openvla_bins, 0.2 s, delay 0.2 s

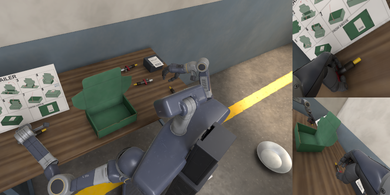R 132 -117 1286, -42 53 74, -88 -45 -18, 22, tips 14 29 124, 21 65 125, 4 66 125, -12 65 121, -27 68 109. L -650 222 1166, -13 61 78, 62 66 -42, 15, tips 17 -20 107, 19 -59 108, 6 -43 72, -10 -40 66, -21 -39 60. Base. Camera 1085, 9 -65 -75

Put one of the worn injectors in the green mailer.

128 128 128 128 128 128 57 128 128 128 128 128 128 128 128 128 128 128 128 128 128 128 129 123 122 128 128 128 0 129 124 126 129 131 126 128 128 126 128 128 126 129 128 127 128 128 128
